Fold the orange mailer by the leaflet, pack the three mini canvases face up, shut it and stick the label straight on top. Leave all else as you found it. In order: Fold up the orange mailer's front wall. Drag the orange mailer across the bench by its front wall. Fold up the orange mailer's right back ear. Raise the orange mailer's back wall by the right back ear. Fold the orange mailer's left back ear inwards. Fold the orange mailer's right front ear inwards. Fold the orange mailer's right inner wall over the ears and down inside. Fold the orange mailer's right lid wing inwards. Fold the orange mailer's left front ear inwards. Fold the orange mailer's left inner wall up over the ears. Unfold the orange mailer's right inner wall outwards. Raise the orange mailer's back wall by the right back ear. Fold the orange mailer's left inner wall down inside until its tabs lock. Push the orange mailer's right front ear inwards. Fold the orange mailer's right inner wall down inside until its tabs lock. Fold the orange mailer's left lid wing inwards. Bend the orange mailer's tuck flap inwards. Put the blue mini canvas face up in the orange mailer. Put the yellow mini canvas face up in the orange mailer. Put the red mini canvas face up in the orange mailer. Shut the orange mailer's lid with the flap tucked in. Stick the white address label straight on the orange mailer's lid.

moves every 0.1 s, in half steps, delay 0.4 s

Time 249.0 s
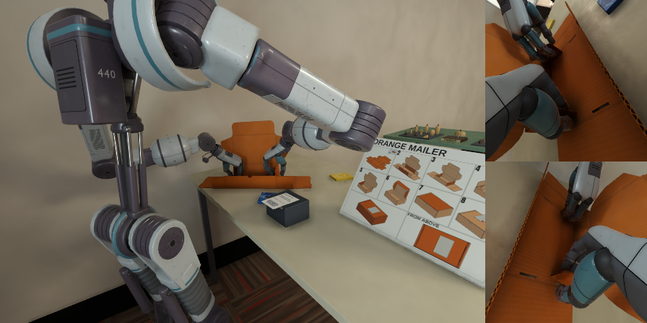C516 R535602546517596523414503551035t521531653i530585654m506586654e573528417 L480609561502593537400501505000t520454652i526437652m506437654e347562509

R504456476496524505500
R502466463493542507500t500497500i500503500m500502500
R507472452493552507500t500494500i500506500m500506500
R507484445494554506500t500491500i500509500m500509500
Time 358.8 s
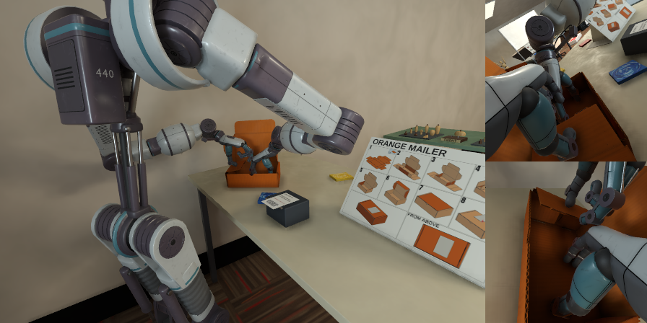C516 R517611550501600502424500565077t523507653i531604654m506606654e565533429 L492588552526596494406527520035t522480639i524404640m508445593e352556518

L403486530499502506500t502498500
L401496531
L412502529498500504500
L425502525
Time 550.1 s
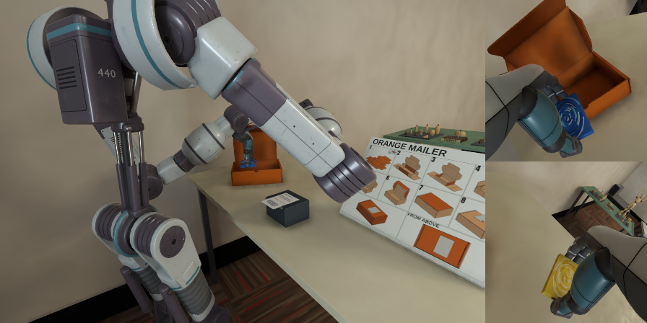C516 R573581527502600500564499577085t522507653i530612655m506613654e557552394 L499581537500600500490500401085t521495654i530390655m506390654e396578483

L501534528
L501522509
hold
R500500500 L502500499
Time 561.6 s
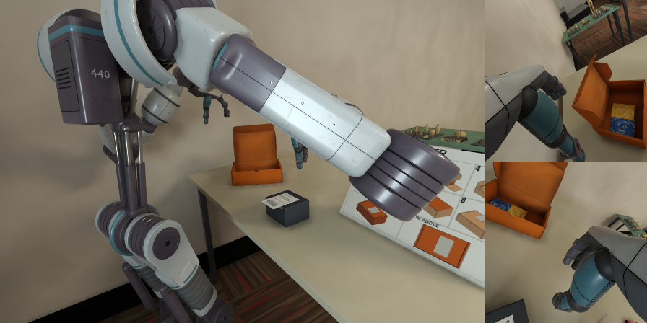C516 R552571481500600500530500595062t522517653i530599655m506599654e557535343 L467529567510599509421514440111t521508654i530376655m506376655e358555527

B500500427
B500500424
B500500421
B500500418
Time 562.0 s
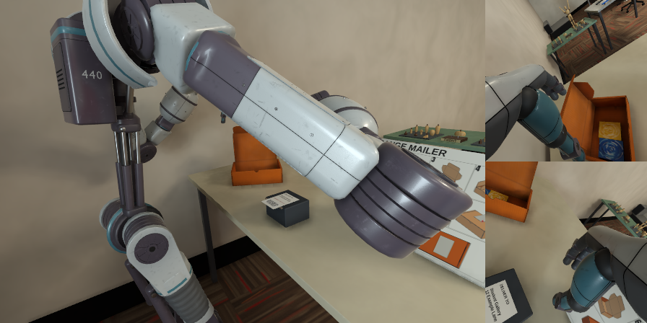C516 R560571459500600500546500589062t522517653i530599655m506599654e543535322 L491529559512599507413514454111t521508654i530376655m506376655e377555537

B500500415
B500500413
B500500411
B500500411
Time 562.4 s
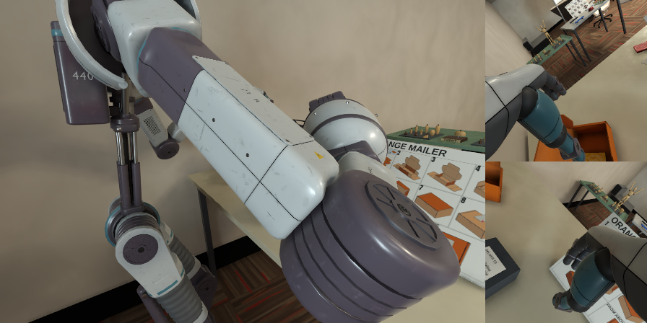C516 R566571430500600500564500577062t522517653i530599655m506599654e519535299 L520529542513599504405513474111t521508654i530376655m506376655e403555545

B500500410
B500500410
B500500411
B500500412
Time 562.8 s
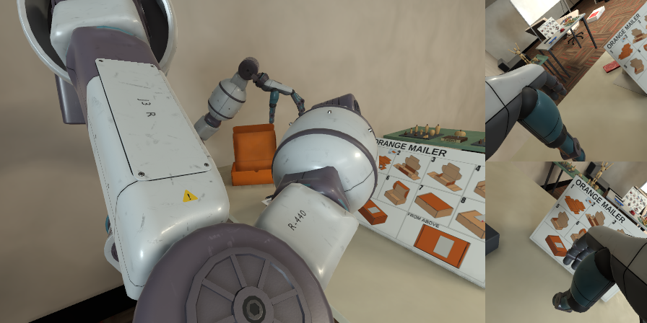C516 R565571395500600500581499559062t522517653i530599655m506599654e487535280 L548530515513599501401513498111t521508654i530376655m506376655e435555547

B500500413
B500500415
B500500418
B500500421
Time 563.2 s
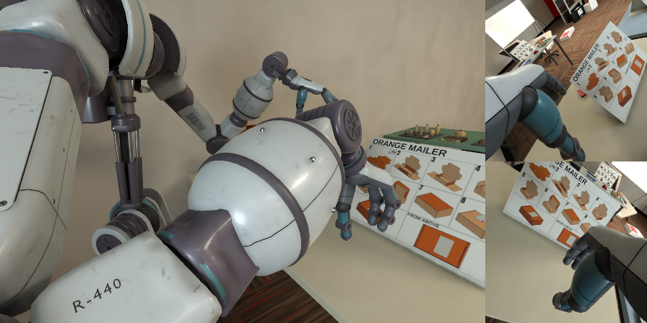C516 R554571361500600500593499536062t522517653i530599655m506599654e449535270 L568530481513599498404513523111t521508654i530376655m506376655e468554541

B500500423
B500500427
B500500431
B500500436
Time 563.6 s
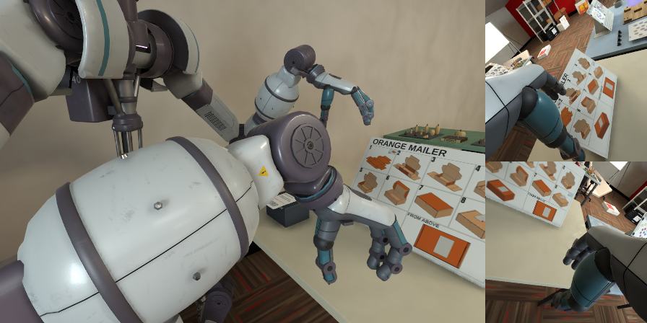C516 R536571332501600500599499512062t522517653i530599655m506599654e412535269 L579529445512599495412513546111t521508654i530376655m506376655e497554527

B500500440
B500500445
B500500451
B500500457
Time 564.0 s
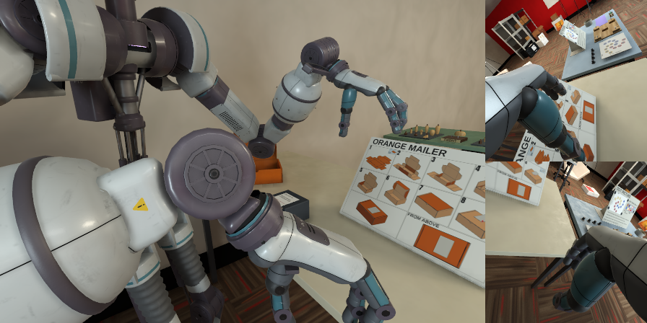C516 R515571311501600500600499491062t522517653i530599655m506599654e381535276 L581529412511599492424513564111t521508654i530376655m506376655e518554510

B500500463
B500500468
B500500475
B500500481
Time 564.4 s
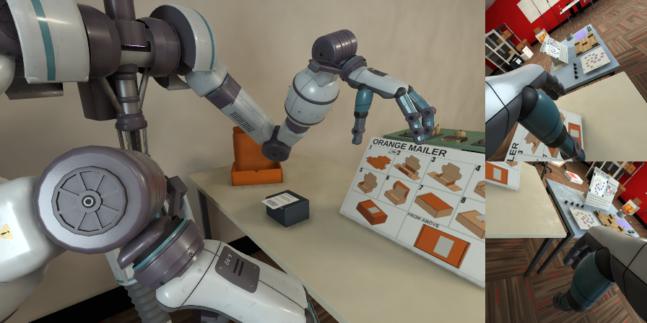C516 R497571298501600500597499475062t522517653i530599655m506599654e359535285 L578529387509599490435513575111t521508654i530376655m506376655e532554494

B500500488
B500500494
hold
hold
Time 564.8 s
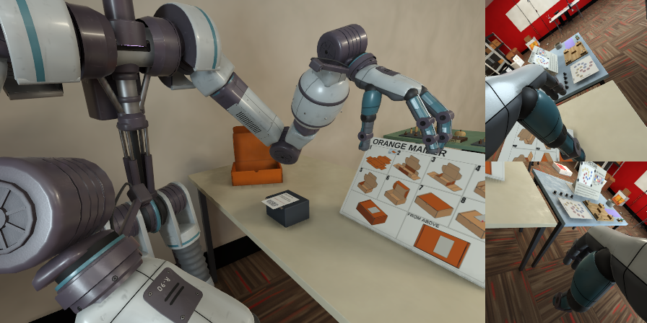C516 R485571292501600500594499466062t522517653i530599655m506599654e346535292 L575529373509599489443514581111t521508654i530376655m506376655e538555484

L500496500e507492507
L500490500499500498500e525470527
L500488500e538450544
Le541442552
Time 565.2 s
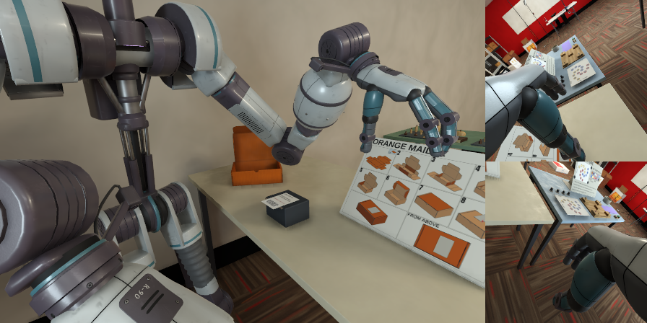C516 R482571291500600500593499464062t522517653i530599655m506599654e344535294 L574529370508599489445514582111t521508654i530376655m506376655e540555482

Le537440552
Le533440550
Le533436547
Le531436544
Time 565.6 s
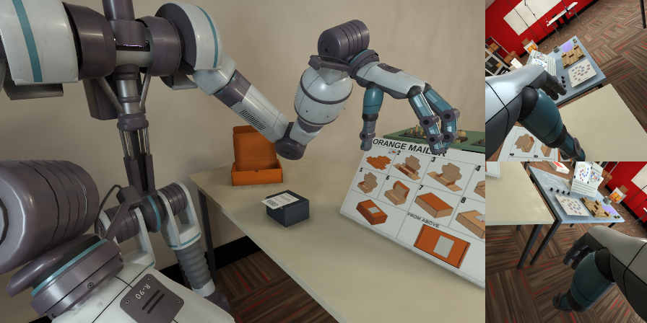C516 R482571291500600500593500464062t522517653i530599655m506599654e344535294 L574528370509599489445514582111t521508654i530376655m506376655e544549487

Le529436541
Le527436537
Le525436534
Le520446527
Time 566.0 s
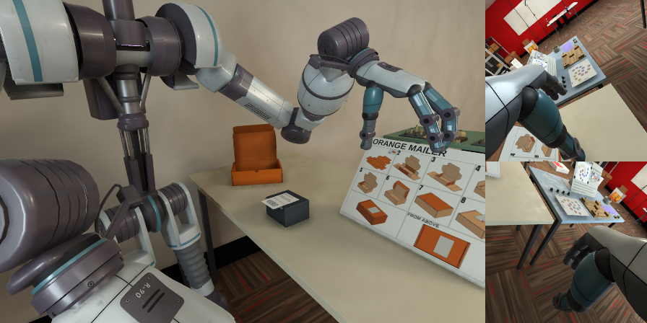C516 R482571291500600500593500464062t522517653i530599655m506599654e344535294 L574528370509599489445514582111t521508654i530376655m506376655e552536496

L501500502
hold
hold
hold
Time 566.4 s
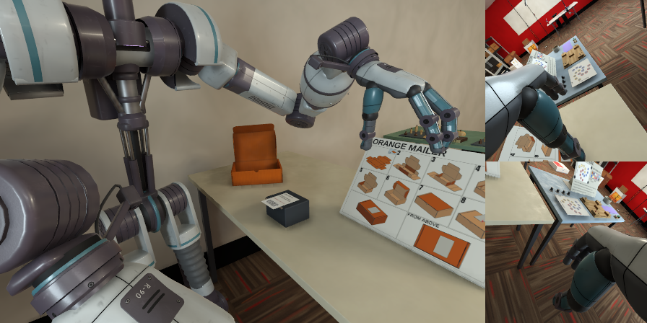C516 R482571291500600500593500464062t522517653i530599655m506599654e344535294 L574528370509599489445514582111t521508654i530376655m506376655e558523504

L520500520501506502500
L541500545503512501500
L562498569504514502500
L572500584504516502500
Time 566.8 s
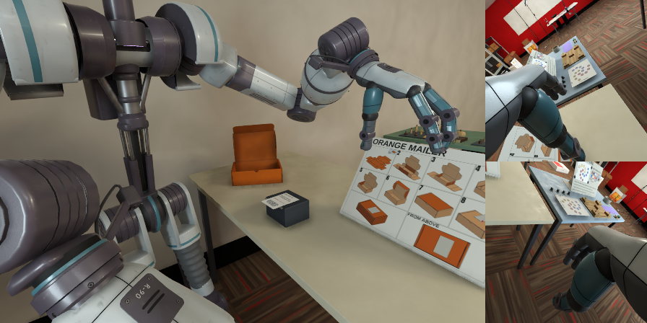C516 R482571291500600500593500464062t522517653i530599655m506599654e344535294 L574528370509599489445514582111t521508654i530376655m506376655e559520506

L578498590504516502500
L581500591504516502500
L580500589504514502500
L580500589502514503500
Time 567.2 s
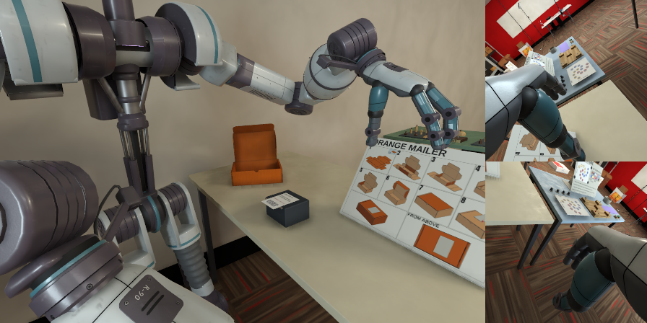C516 R482571291500600500593500464062t522517653i530599655m506599654e344535294 L581528378508599490450512586111t521508654i530376655m506376655e558512516

L580498589502514503500
L580498589504516502500
L580498589504516502500
L581500588504514502500
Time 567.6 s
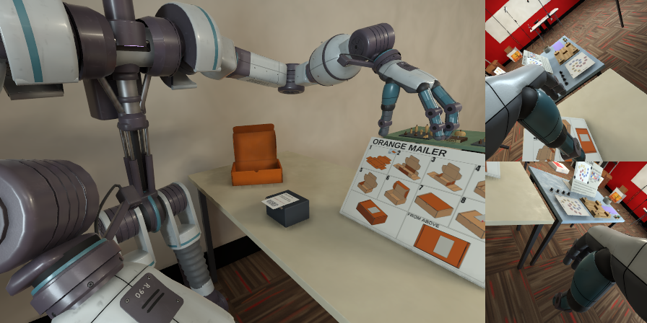C516 R482571291501600500593499464062t522517653i530599655m506599654e344535294 L597528397506600493461509591111t521508654i530376655m506376655e553490534

L579500587504514502500
L577500588506516501500
L580498589506516501500
L578500590506514501500
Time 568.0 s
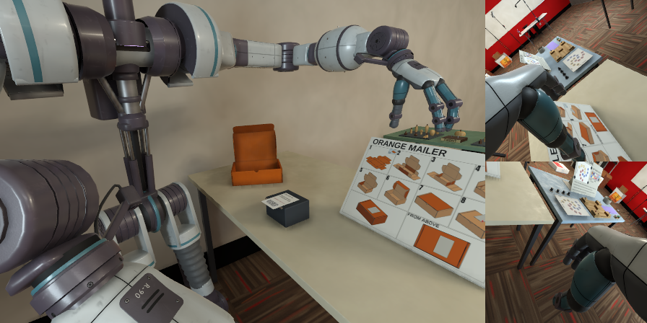C516 R482571291501600500593499464062t522517653i530599655m506599654e344535294 L613528415503600494471507596111t521508654i530376655m506376655e549467541

L578504590506514501500
L578504590506514501500
L575520585507514503500
L570536578506510501500
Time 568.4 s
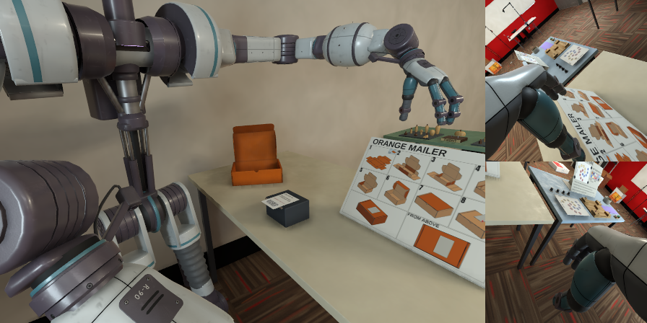C516 R482571291501600500593499464062t522517653i530599655m506599654e344535294 L630527433502600496482504598111t521508654i530376655m506376655e549464541

L553570559506506501500
L535596539e509546473
L516614518
L506616506
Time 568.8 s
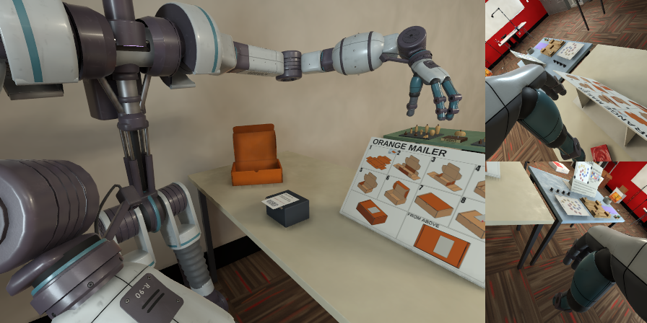C516 R482571291501600500593499464062t522517653i530599655m506599654e344535294 L646528452501600498492502600111t521508654i530376655m506376655e552482537

L499624498
L501622497
L502620499
L500618500e495554474
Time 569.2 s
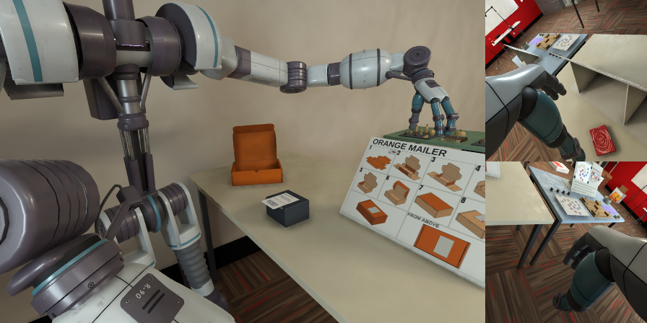C516 R482571291501600500593499464062t522517653i530599655m506599654e344535294 L654546462500600499495501600111t521508654i530376655m506376655e554493530

L499604498e496544476
L499588498e499538477
L501564497
L500550500
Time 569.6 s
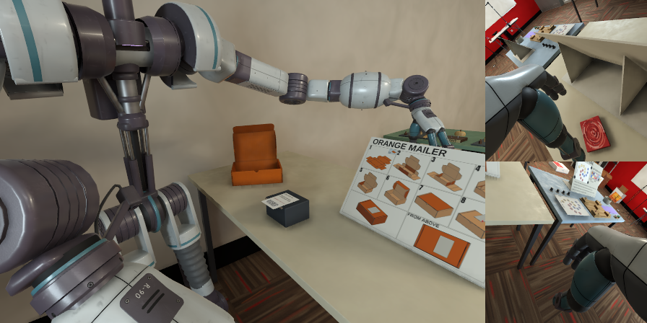C516 R482571291500600500593500464062t522517653i530599655m506599654e344535294 L655571462500600500494500600111t521508654i530376655m506376655e554505526

L500524500
hold
hold
L500500500
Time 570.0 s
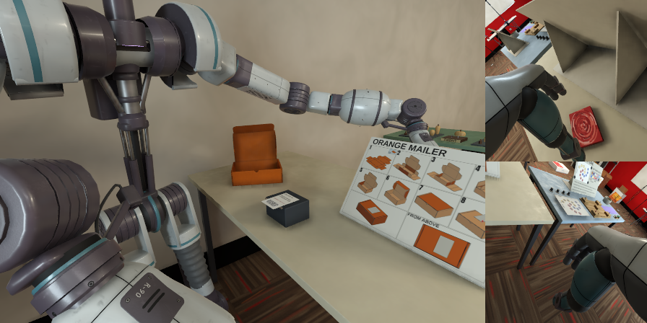C516 R482571291500600500593500464062t522517653i530599655m506599654e344535294 L655590461500600500494500600111t521508654i530376655m506376655e554514520

hold
L501512497
L501534494t500497501i500503501m500501500
L499552491498502501500t500500499i500501500
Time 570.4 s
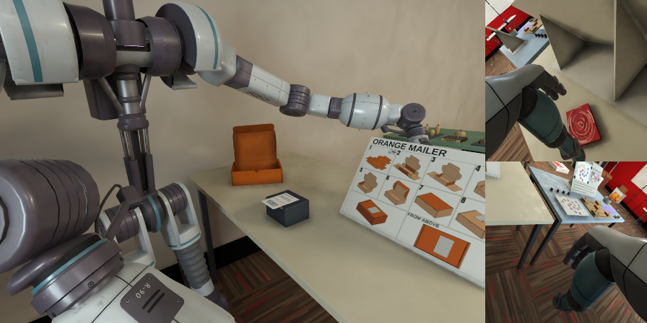C516 R482571291500600500593500464062t522517653i530599655m506599654e344535294 L655593461500600500494500600111t521508654i530376655m506376655e553515519

L499558491t500499500i500501500
L500556493t500493501i500504500m500502500
L501556497t500486503i500508502m500505500
L501544497t500486502i500509502m500505500
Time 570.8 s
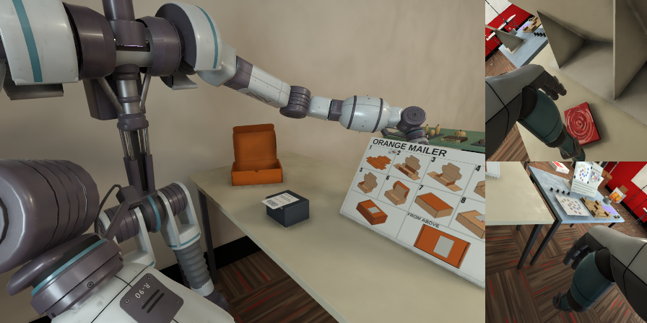C516 R482571291500600500593500464062t522517653i530599655m506599654e344535294 L655598461500600500494500600110t521507654i530377655m506377655e554517518

Lt500508498i500496499m500498500
L500504500t500511497m500496500
Lt500512497
L498502501t500502499i500500499m500505500
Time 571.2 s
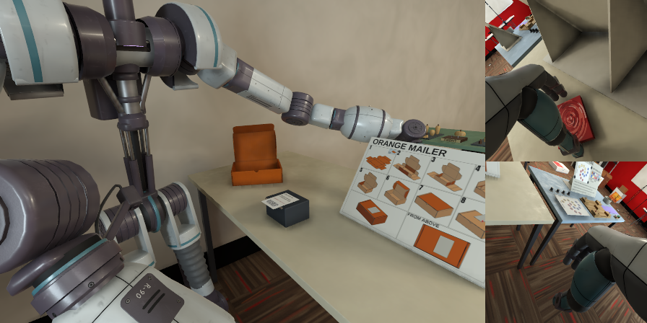C516 R482571291500600500593500464062t522517653i530599655m506599654e344535294 L655609459500600499495500600096t521498656i530383656m506380655e554523511

Lt500495500i500505500m500510500
L500502500t500490500i500509500m500512500
Lt500489500i500510500m500512500
Lt500489500i500511500m500511500
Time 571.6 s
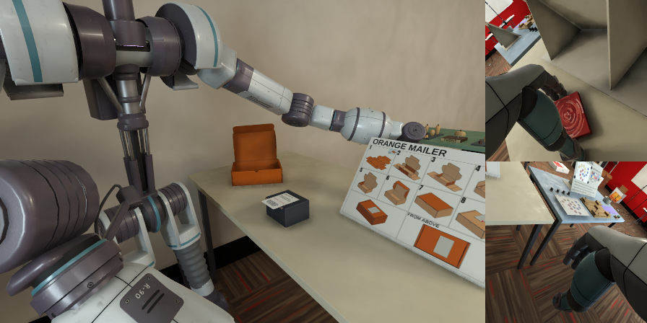C516 R482571291500600500593500464062t522517653i530599655m506599654e344535294 L655610459500600500495500600109t521507653i530378655m506378654e554524509

Lt500501500i500511500m500500501
Lt500494500i500501500m500502500
Lt500486501i500503501m500503500
Lt500479500i500505500m500505499
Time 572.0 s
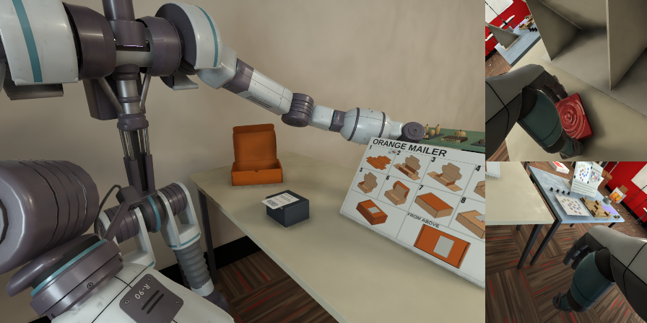C516 R482571291500600500593500464062t522517653i530599655m506599654e344535294 L655610459500600499495501600088t522497653i530389655m506388654e554525509

Lt500482500i500509500m500506499
Lt500483500i500510500m500508500
hold
hold
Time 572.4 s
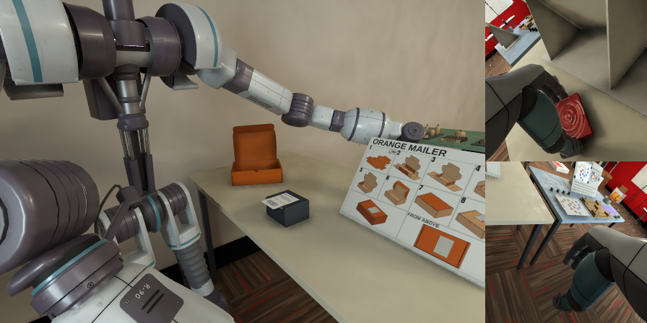C516 R482571291500600500593500464062t522517653i530599655m506599654e344535294 L655610459500600499495501600086t522496653i530390655m506389654e554525510

L500474500
L500444500
L503410501e500454543
L498394501e500444548
L498384501e502442547
L498386501e502446539
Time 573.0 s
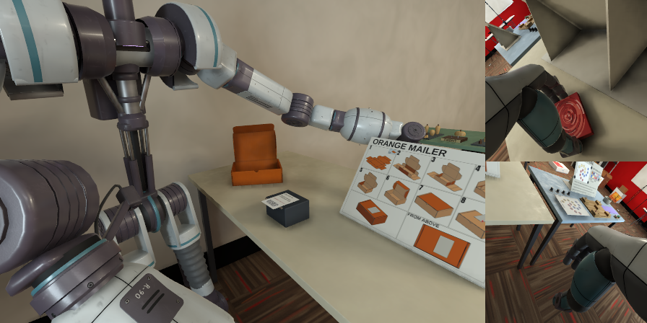C516 R482571291500600500593500464062t522517653i530599655m506599654e344535294 L654609459500600500495500600085t522495653i530390655m506388655e554524510

L500388500e503446534
L500384500
L500386500
L498386501
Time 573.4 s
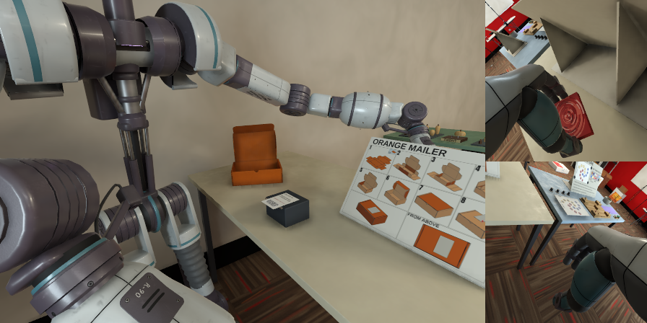C516 R482571291500600500593499464062t522517653i530599655m506599654e344535294 L654588459501600500495500600085t522495653i530390655m506388655e554513520

L500386500
L497388499
L491390489
L479396478e501452516
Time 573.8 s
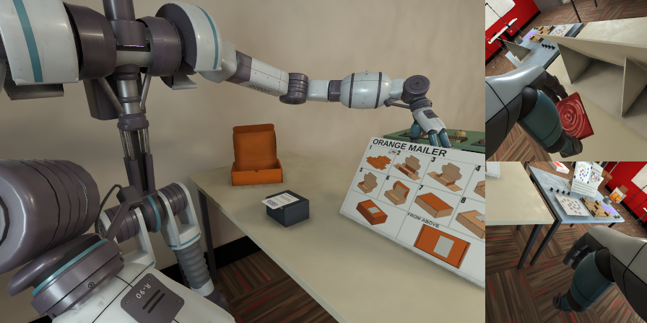C516 R482571291500600500593500464062t522517653i530599655m506599654e344535294 L654565459500600500495500600085t522495653i530390655m506388655e554502527

L460418457e495450522
L442442437e489458524
L428474423
L425486418
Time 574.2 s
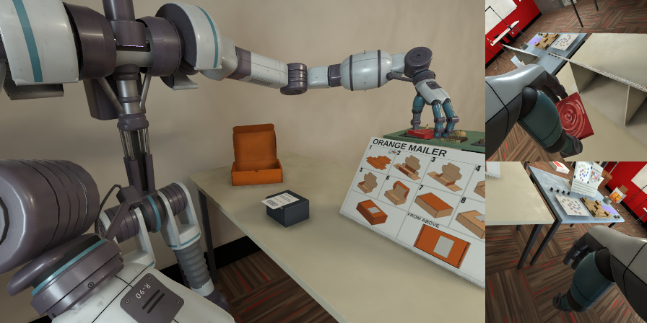C516 R482571291500600500593500464062t522517653i530599655m506599654e344535294 L653541459500600500495500600085t522495653i530390655m506388655e555493530

L424502416498494501500
L422504414498486501500
L422502414498482501500
L421502416498482501500
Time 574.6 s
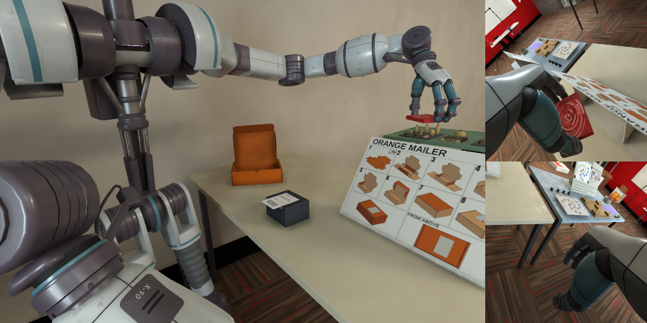C516 R482571291500600500593500464062t522517653i530599655m506599654e344535294 L643528447500600500495500600085t522495653i530390655m506388655e553484535

L422504414497482499500
L424504413497482499500
L424502413497482499500
L422504414498484501500
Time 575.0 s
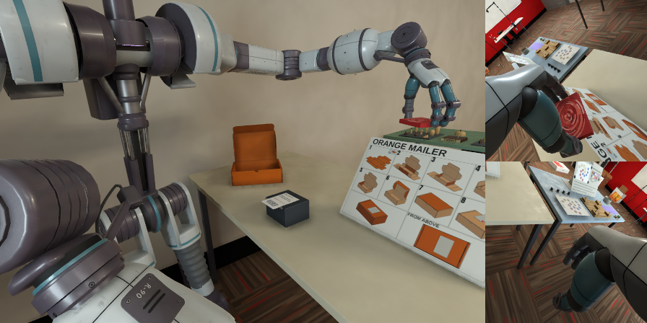C516 R482571291500600500593500464062t522517653i530599655m506599654e344535294 L627528430500600501487499599085t522495653i530390655m506388655e551478538

L424502416497484499500
L422502414498482501500
L422500414500482500500
L422502414500482500500
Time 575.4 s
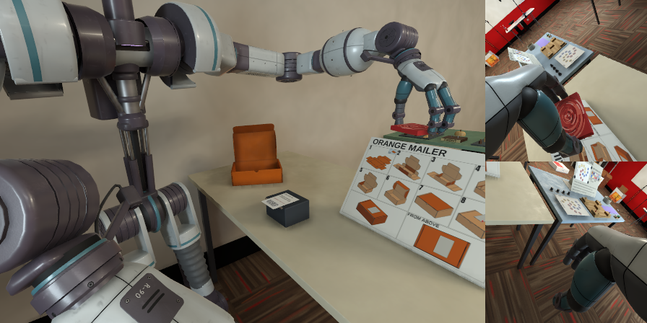C516 R482571291500600500593500464062t522517653i530599655m506599654e344535294 L610529412500600501474499597085t522495653i530390655m506388655e552482536

L424502416499484498500
L424502416499484498500
L422502414500482500500
L422502414500482500500
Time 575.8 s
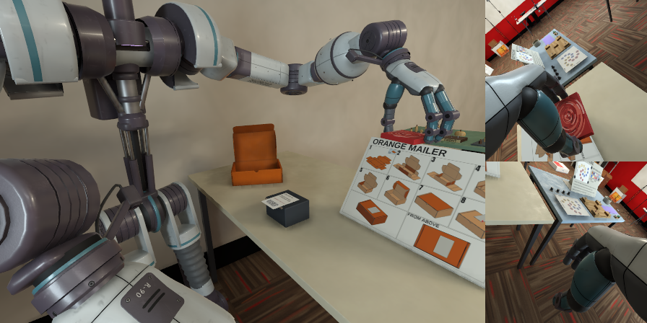C516 R482571291500600500593500464062t522517653i530599655m506599654e344535294 L595529395500600500462500593085t522495653i530390655m506388655e556496527

L422502414500484500500
L423502419500484500500
L430502426500482500500
L442500437500482500500
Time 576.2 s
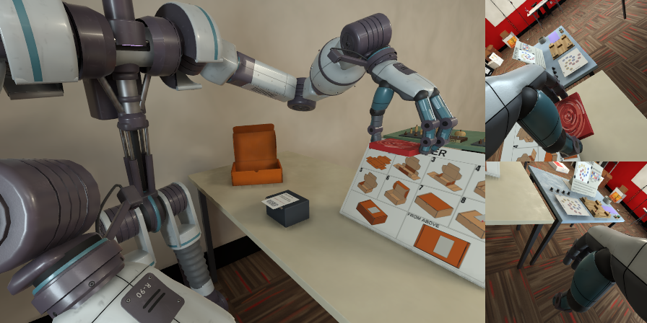C516 R482571291500600500593500464062t522517653i530599655m506599654e344535294 L579530377500600500450500587085t522495653i530390655m506388655e561512510

L457500452500484500500
L468502466502484499500
L482500483
L494500494
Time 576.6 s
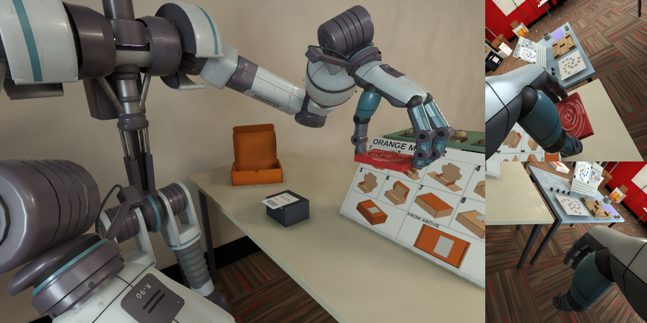C516 R482571291500600500593500464062t522517653i530599655m506599654e344535294 L563530361499600499440500580085t522495653i530390655m506388655e564524486

Lt499483500m501508499
hold
hold
hold
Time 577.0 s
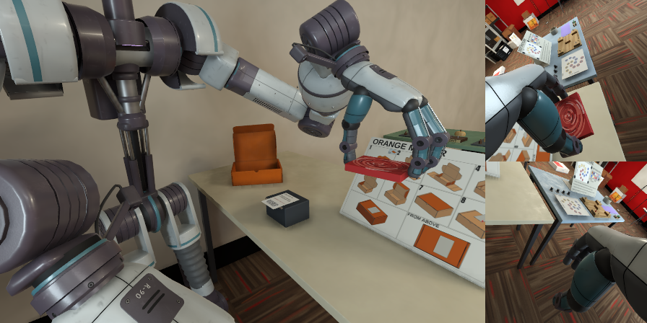C516 R482571291500600500593500464062t522517653i530599655m506599654e344535294 L556530353500600500432500573085t522495653i530390655m506388655e564529472

L500502500
L500506500
L498508501
L500506500
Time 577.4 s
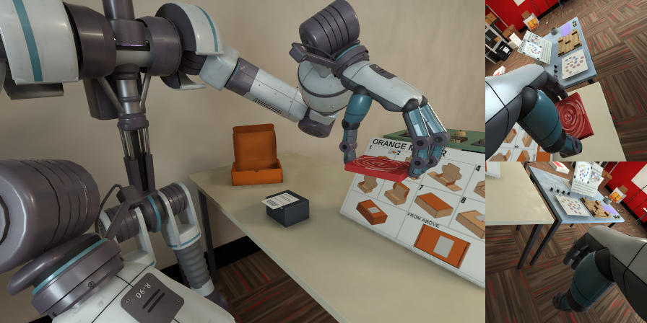C516 R482571291500600500593500464062t522517653i530599655m506599654e344535294 L556530353500600500432500573085t521495653i530390655m506388654e564528472

hold
hold
hold
B500500501
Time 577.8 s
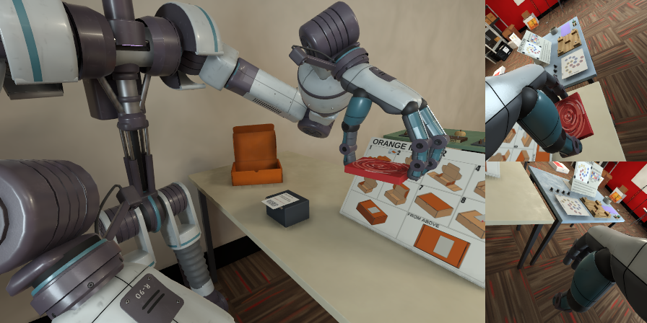C516 R482571291500600500593500464062t522517653i530599655m506599654e344535294 L556531353500600500432500573085t521495653i530390655m506388654e564529473

B500500505
B500499511
B500499518
B500499525
B501499532
B501498537
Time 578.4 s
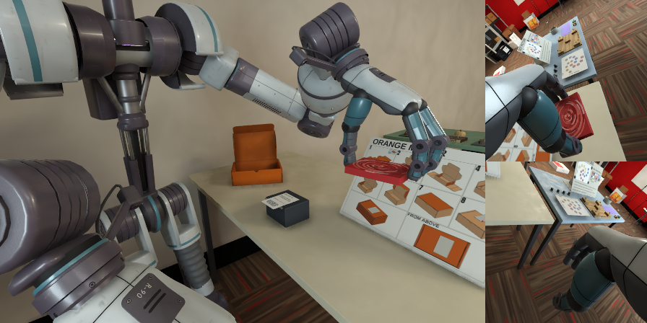C516 R483571291500600500593500464062t522517653i530599655m506599654e344535294 L556532354500600500431500573085t521495653i530390655m506388654e563529473

B501498543
B501498548
Lt501483500i499510500m500508499 B501498554
B501497559
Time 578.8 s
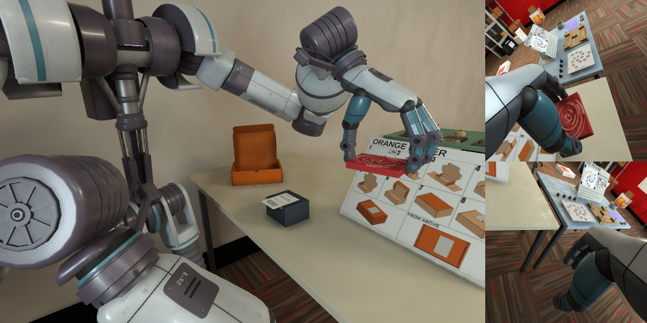C516 R491571295500600500596500470062t522517653i530599655m506599654e353535288 L560532362500600500427500568085t521495653i530390655m506388654e559529482

B501497564
B501497568
B501497572
B501497576
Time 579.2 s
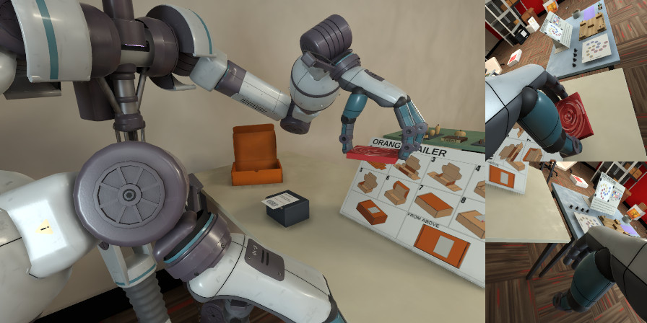C516 R507571303500600500599500484062t522517653i530599655m506599654e371535278 L567532379500600500418500558085t521495653i530390655m506388654e549529498

B501497579
B501497582
B502496584
B502496587
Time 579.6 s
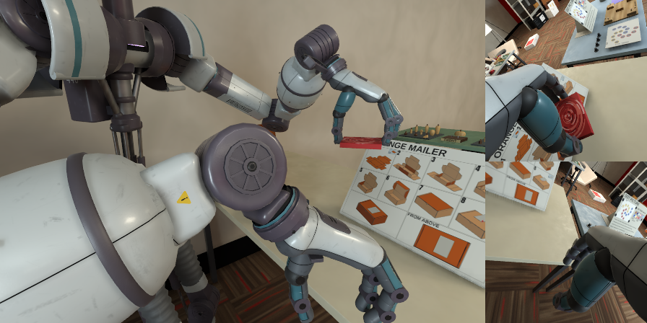C516 R527571319500600500600500503062t522517653i530599655m506599654e399535269 L571532406500600500409500541085t522495653i530390655m506389654e531529519

B502496588
B501496589
B501496590
B501496590
